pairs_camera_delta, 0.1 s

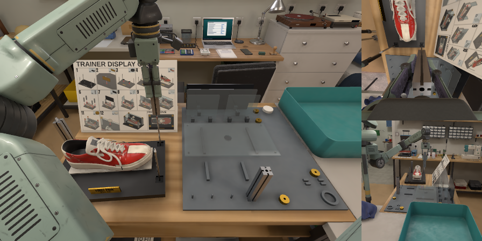R -80 -94 505, 0 75 66, -7 -66 75, 23. Base. Head -29 41. Camera 536, 0 -75 -66

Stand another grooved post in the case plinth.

position x=+0 y=+3 z=+3 grip=-12 | base forward=+0 left=+0 turn_left=+0.0
